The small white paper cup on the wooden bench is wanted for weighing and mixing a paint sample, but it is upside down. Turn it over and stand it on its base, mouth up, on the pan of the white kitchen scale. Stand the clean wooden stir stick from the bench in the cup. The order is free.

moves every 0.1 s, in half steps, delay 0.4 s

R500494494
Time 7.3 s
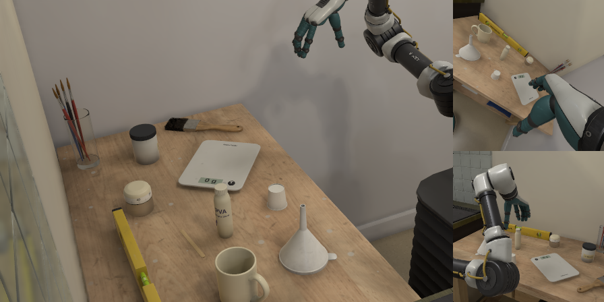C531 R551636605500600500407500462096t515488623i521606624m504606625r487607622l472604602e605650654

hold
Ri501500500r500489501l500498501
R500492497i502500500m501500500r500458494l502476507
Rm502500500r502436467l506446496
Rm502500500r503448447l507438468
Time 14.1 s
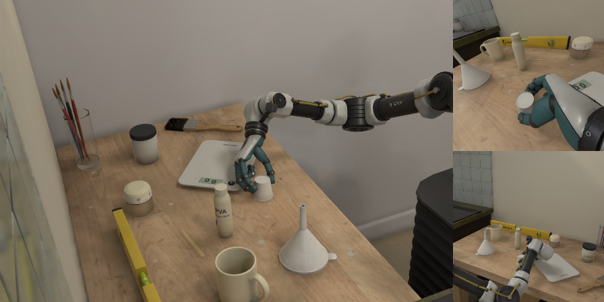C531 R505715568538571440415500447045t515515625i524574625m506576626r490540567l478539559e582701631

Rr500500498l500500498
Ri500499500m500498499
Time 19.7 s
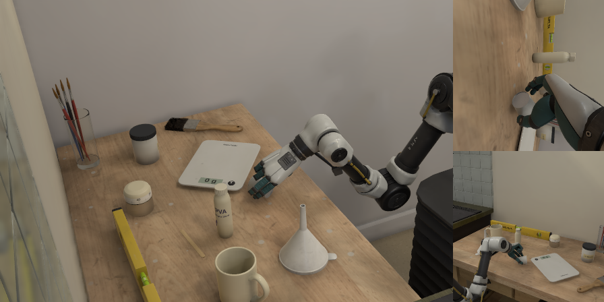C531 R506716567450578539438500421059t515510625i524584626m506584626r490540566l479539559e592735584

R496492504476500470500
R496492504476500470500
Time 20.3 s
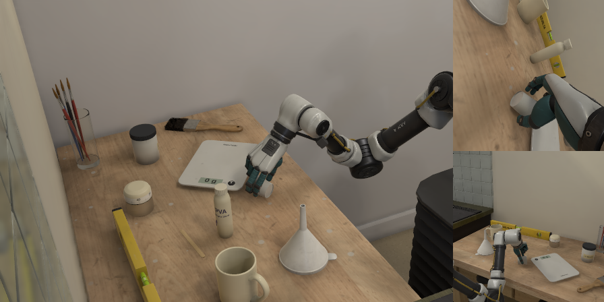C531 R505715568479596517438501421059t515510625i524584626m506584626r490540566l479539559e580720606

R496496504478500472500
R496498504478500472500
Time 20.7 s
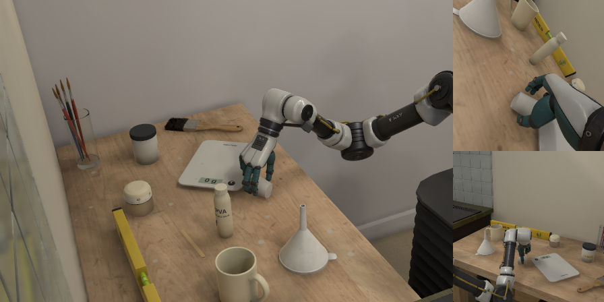C531 R504715568500600501439501421059t515510625i524584626m506584626r490540566l479539559e577712614

R496500504480500475500
R497502503484500479500
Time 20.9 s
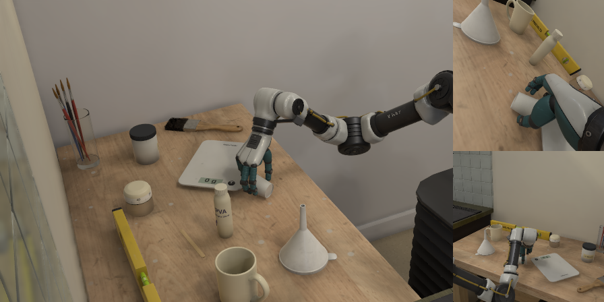C531 R504715569511599492439501421059t515510625i524584626m506584626r490540566l479539559e575709615

R499502501488500484500
R499500501489500488500
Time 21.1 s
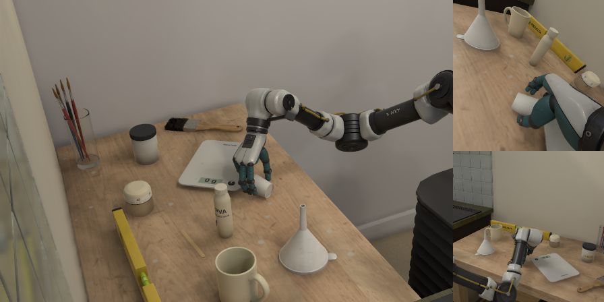C531 R503715569521596484439500421059t515510625i524584626m506584626r490540566l479539559e574707616

R500498500493500493500
hold
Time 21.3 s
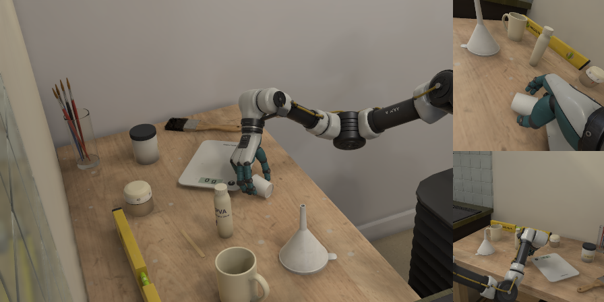C531 R503716569530593477439500421059t515510625i524584626m506584626r490540566l479539559e573706616

hold
hold
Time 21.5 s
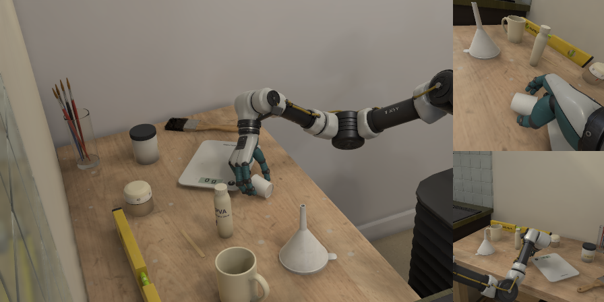C531 R503716569533591474439500421059t515510625i524584626m506584626r490540566l479539559e572705615

Rt500505500i500495500m500495500
hold
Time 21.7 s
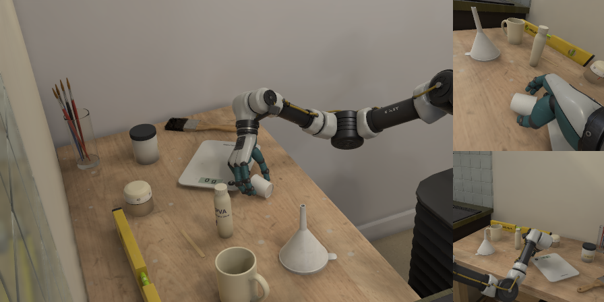C531 R503716569535590473439500421059t515510625i524584626m506584626r490540566l479539559e572705615

Ri500495500m500495500
Rt500504500i500495500m500495500
Rt500504500i500495500m500495500
Rt500499500i500495500m500499500
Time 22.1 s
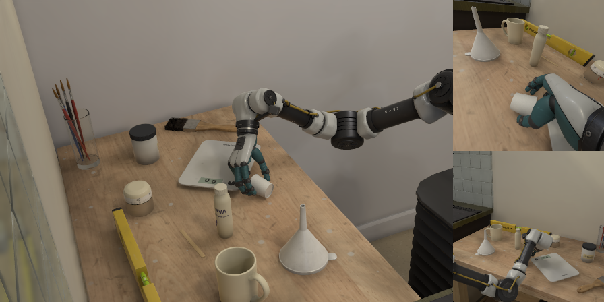C531 R503716569534590473439500421055t515512625i524582626m506582626r490540566l479539559e572705615

Ri500494500
Rt500503499i500499500m500498499
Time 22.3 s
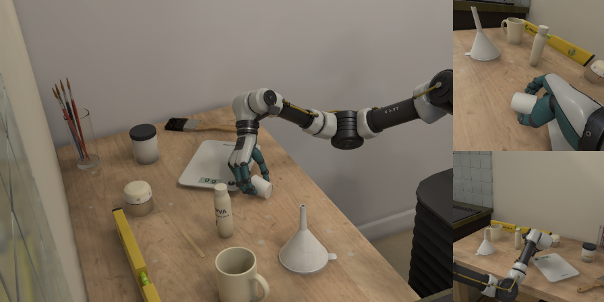C531 R503716569534590473439500421050t515514625i524579626m506579626r490540566l479539559e572705615

R503488500501502501500r500500499l500500499
R501472501504502504500r500500498
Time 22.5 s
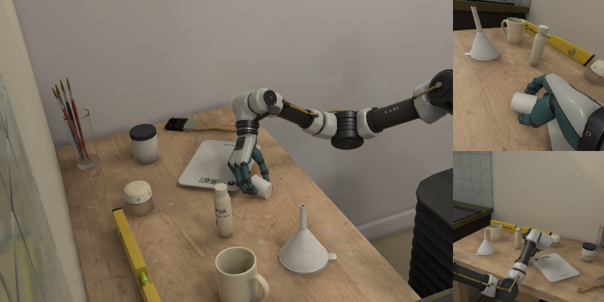C531 R503716569534590473439500421047t515514625i524575626m506577626r490540566l479539559e572705615

R501462504508502509500
R498462507513504518500t500502500l500500499
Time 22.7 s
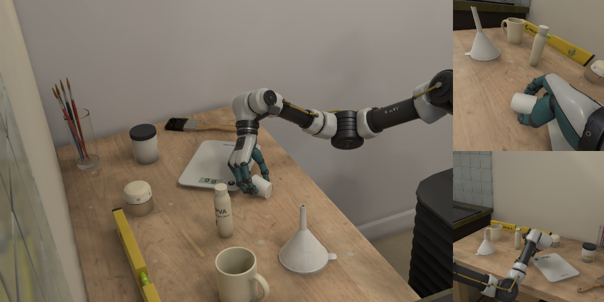C531 R503716569534590473439500421047t515513625i524573626m506577626r490540566l479539559e572705615

R496468514518504524500r500500499
R493472519521506527500
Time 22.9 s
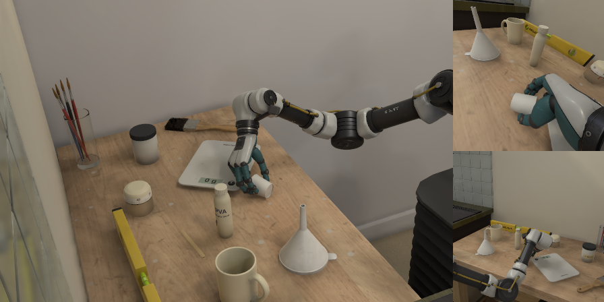C531 R503715569534590474438500421046t515514624i524575626m506577625r490540566l479539559e571704616

R490478525524506527500
R487482528527506530500
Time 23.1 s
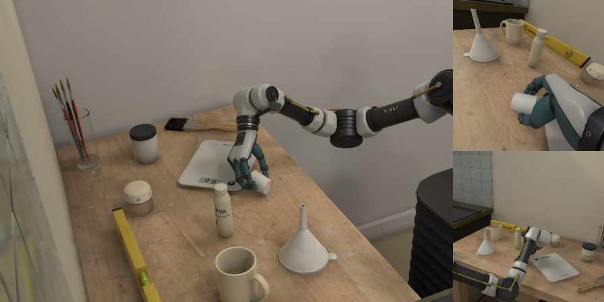C531 R502711570530593477438500422046t515515624i524575626m506577625r490540564l479539558e571703616

R487486530527506530500
R485486532525508528500
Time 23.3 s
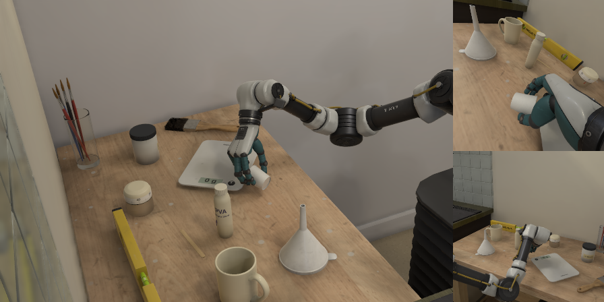C531 R501708573518597485436500424046t515515624i524575626m506577625r490540564l479539558e572703618

R484488536527508527500
R481490536528506529500
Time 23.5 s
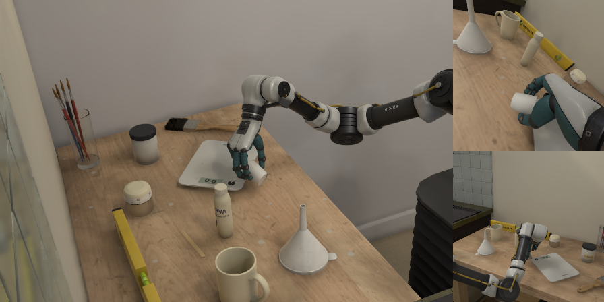C531 R499706576507600494434500425046t515515624i524575626m506577625r490540564l479539558e572703618

R481492536528506529500
R481492536527506527500
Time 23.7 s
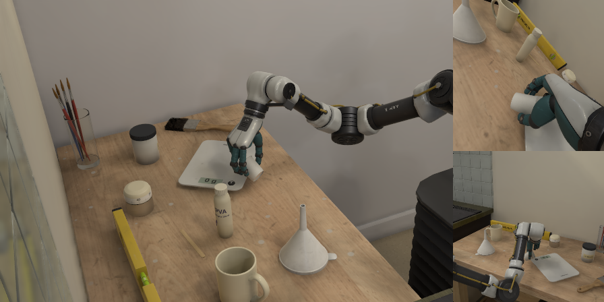C531 R497706579499600501432500426046t515515624i524575626m506577625r490540564l479539558e573704619

R481494539528508526500
R481494539530508527500
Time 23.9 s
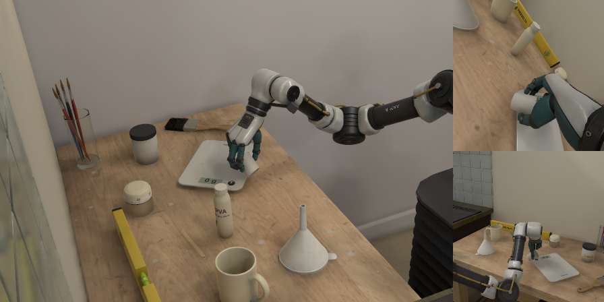C531 R494705585487598513430500429046t515515624i524575626m506577625r490540564l479539558e574705619

R481496536530506527500
R479498537531506526500
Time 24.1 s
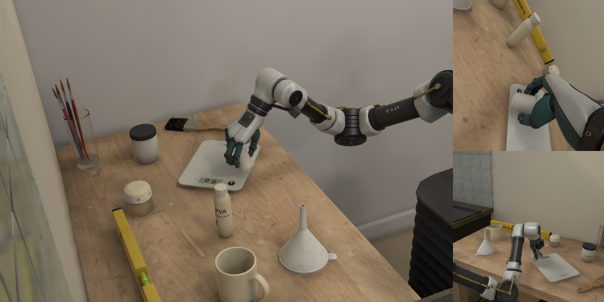C531 R492704588480596520429500430046t515515624i524575626m506577625r490540564l479539558e576706619

R479500537530508524500
R480502534530508524500
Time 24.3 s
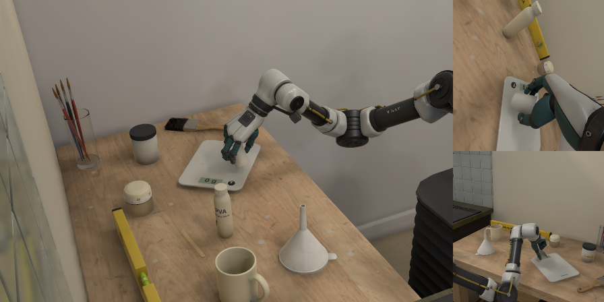C531 R489704593472591531427500432046t515515624i524575626m506577625r490540564l479539558e577708619

R481506533530506524500
R484510527528506523500
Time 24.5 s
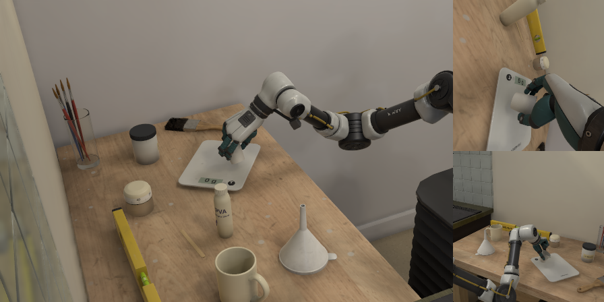C531 R486703597464584541425500434046t515515624i524575626m506577625r490540564l479539558e578711618

R487516525526506520500
R492526518519504515500
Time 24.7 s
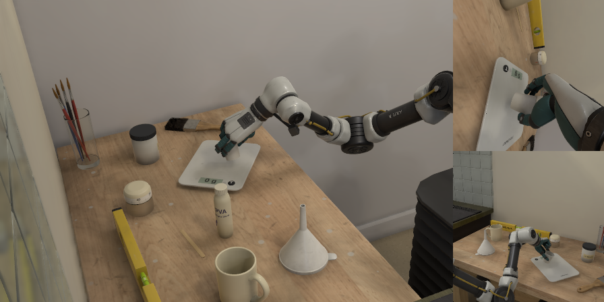C531 R484703601458576550423500436046t515515624i524575626m506577625r490540564l479539558e580714616

R495528512511502509500
R497526505
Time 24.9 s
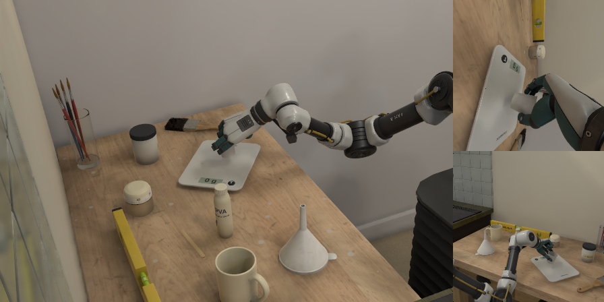C531 R481704606452564561422500438046t515515624i524575626m506577625r490540564l479539558e582716615

R500516500501500501500
R501506499
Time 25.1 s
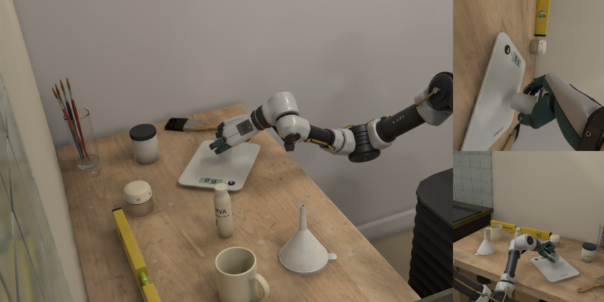C531 R479707608450556566420500439046t515515624i524575626m506577625r490540564l479539558e585719614

hold
hold
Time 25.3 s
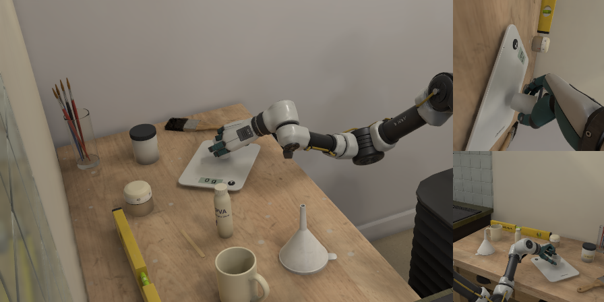C531 R479709609449555567420500440046t515515624i524575626m506577625r490540564l479539558e586721614

hold
hold
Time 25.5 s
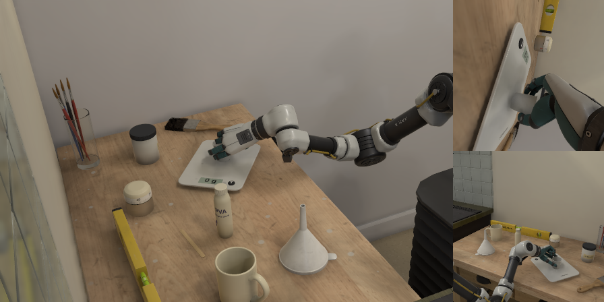C531 R479711609449554567420500440046t515515624i524575626m506577625r490540564l479539558e587721614

R503498500
Rt500501500m500499500
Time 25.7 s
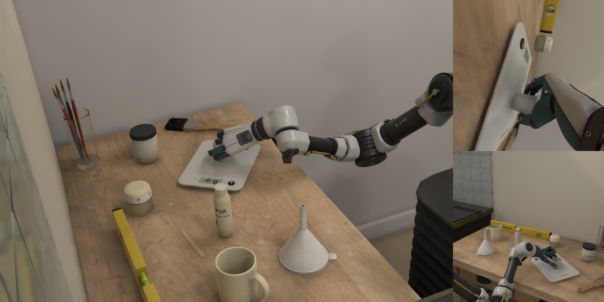C531 R479711609449554567420500440046t515515624i524575626m506577625r490540564l479539558e587721614

Rt500499500i500501500m500501500
R503496497t500496500i500504500m500504500
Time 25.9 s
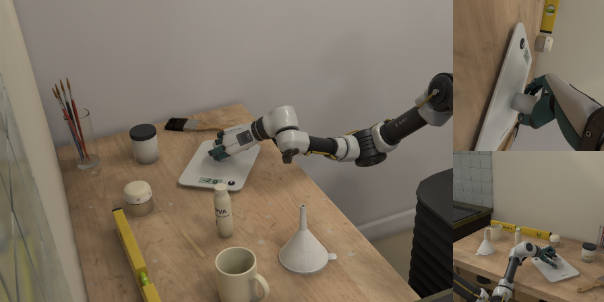C531 R479711609449554567420500440046t515515624i524575626m506577625r490540564l479539558e587721614

Rt500494500i500506500m500506500
Rt500494500i500510500m500507500r500500501l500500501
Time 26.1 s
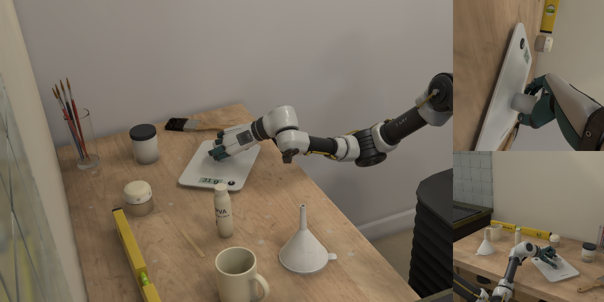C531 R479712609449554567420500440046t515515624i524575626m506577625r490540564l479539558e587721614

Ri500507500m500505500r500500502
Rl500500502
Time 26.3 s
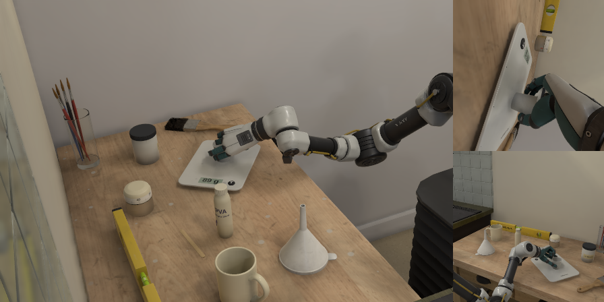C531 R479712609449554567420500440048t515514624i524576626m506578625r490540564l479539558e587721614

R503494497t500496500i500505500m500505500
R507480493t500489500i500512500m500512500
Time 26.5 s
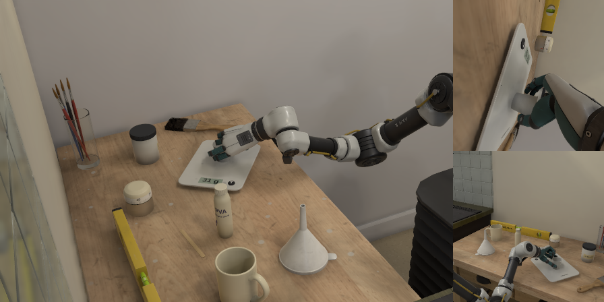C531 R479712609449554567420500440055t515511624i524579626m506581625r490540564l479539558e587721614

R512464487
R517450480
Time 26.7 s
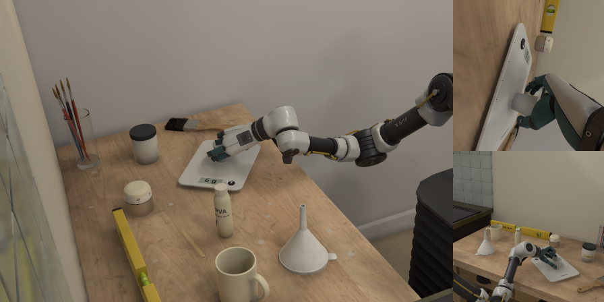C531 R479712609449554567420500440061t515508624i524585626m506584625r490540565l478539558e587721614

R518448476
R517452480
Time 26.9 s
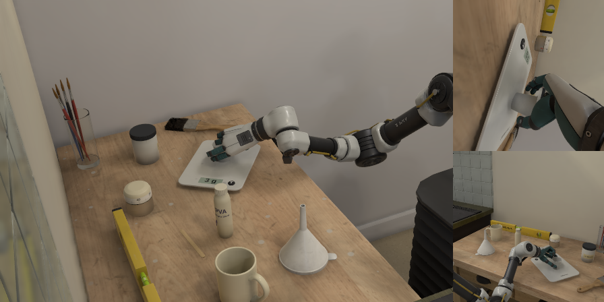C531 R479711609449554567420500440066t515506624i524587626m506587625r490540566l478539559e587721614

R512464487
R508478491
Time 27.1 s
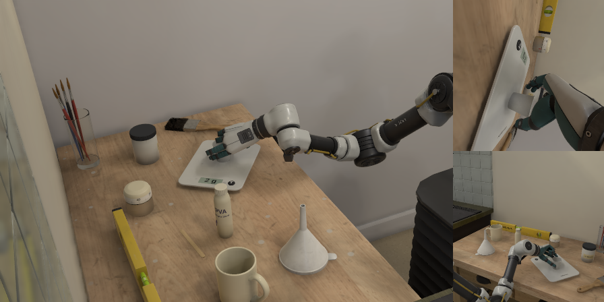C531 R481706607449554567420500440083t515498624i524596626m506596625r490540566l478539560e585721613

hold
hold
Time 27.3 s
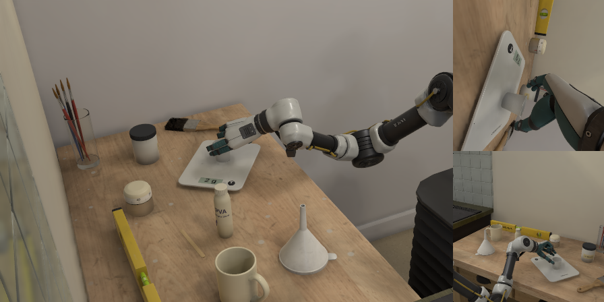C531 R482702605449554567420500439084t515497624i524597626m506596625r490540566l478539560e583720611

R503496500
hold
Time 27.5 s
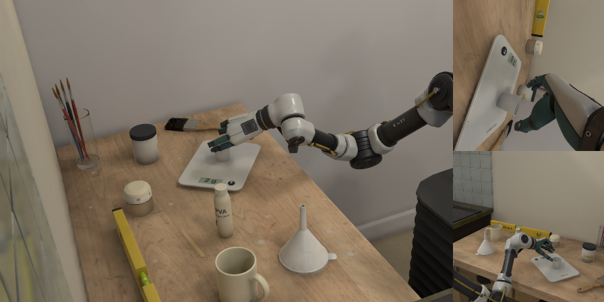C531 R483699604449554567420500439085t515497624i524597626m506596625r490540566l478539560e582720609

Rt500499500i499501500m500494499
Rt500496500i496505500m499473492
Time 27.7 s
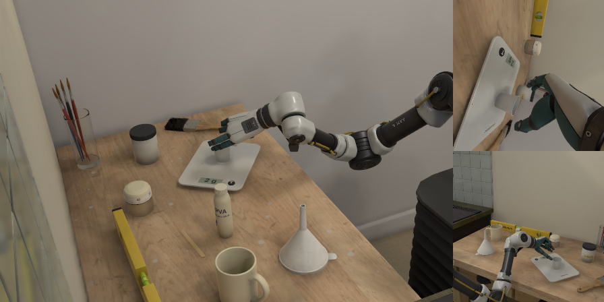C531 R483699604449554567420500440085t515497624i524597626m506596625r490540566l478539560e582720609

Rt500493499i493507498m499453471
Rt500492499i493507498m500456455
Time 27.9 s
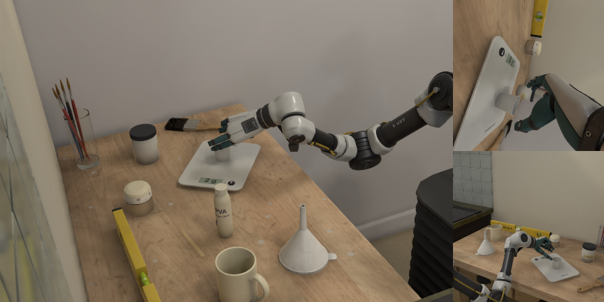C531 R483699604449554567420500440085t515497624i524597626m506596625r490540566l478539560e582720609

hold
hold
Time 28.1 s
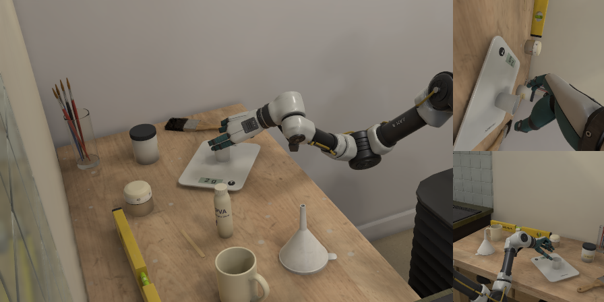C531 R483699604449554567420500440084t515496624i523597626m506593625r490540566l478539560e582720609

Rm500498493
Rm500500495
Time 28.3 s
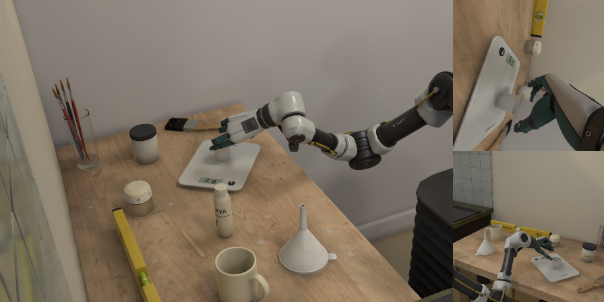C531 R483699604449554567420500440073t515492624i519602625m504558608r490540566l478539560e582720609

R501494499t500510501i499495501m500500496
R499480493495500497500t500516501i499489502
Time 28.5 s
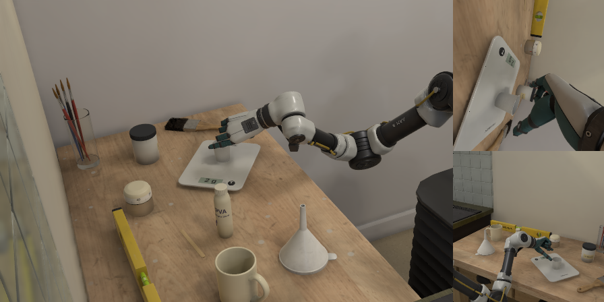C531 R483699604449554567420500440072t515488623i516605624m506544580r490540566l478539560e582720609

R494464487491500492500t500515498i499488501
R488452481485502489500t500512493i500487495
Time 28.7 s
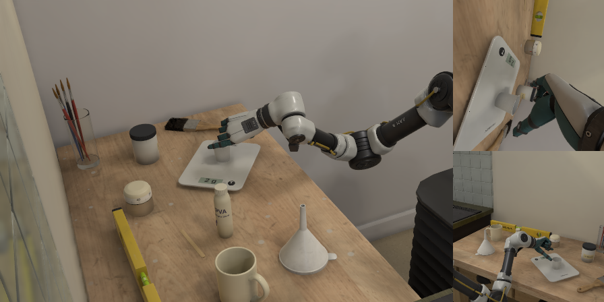C531 R483699604449554567420500440072t515488623i516606624m506543578r490540566l478539560e582720609

R484450476482502486500t501512486i500489491
R480446472478502485500t501510485i501487483
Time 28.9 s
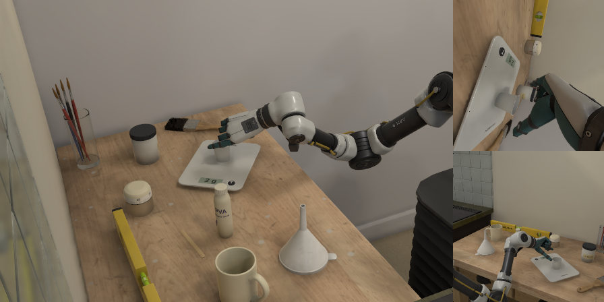C531 R483698604450556566420500440061t515496624i515600625m506544575r490540566l478539560e581719609

R478446469476500482500t501511489i501489487
R475446463471500480500t501512494i501490491
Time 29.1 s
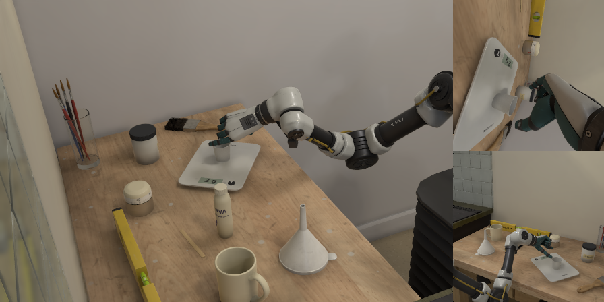C531 R482695602451559564420500440050t515504623i515594625m506544575r490540566l478539560e575717605

R473448460471502480500i502490498
R469450456471502480500t501509499i501494499
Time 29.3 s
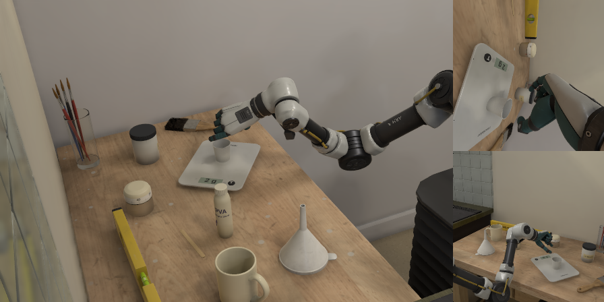C531 R480690600455566560420500440038t516512615i515585619m506544575r490540566l478539560e569712599

R466452453471502480500i501495500
R462452445471500480500t500500501i500499500
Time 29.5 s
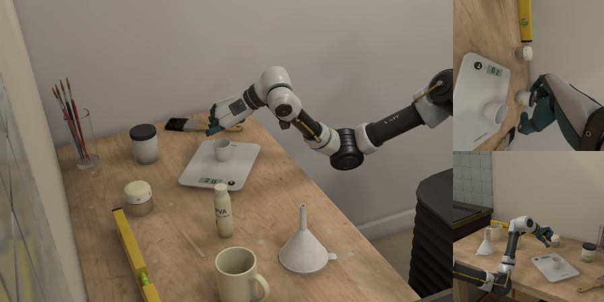C531 R477685596460574554420500440028t516517608i516577609m506544575r490540566l478539560e562705593

R458454441473500481500t499493500i500498500m500500498r500500499l501500499
R455454438474502483500t500498500i500497500m500500499r500500501l501500500
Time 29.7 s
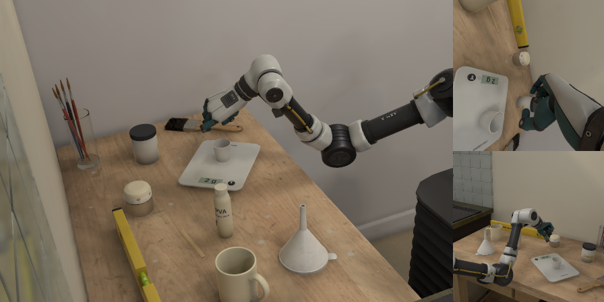C531 R473680590469584544419500441017t517525606i517570608m506544575r490540566l478539560e556697587

R457458439478502485500t500499499i500499499r499500500
R461464444484500491500r500500499l500500499
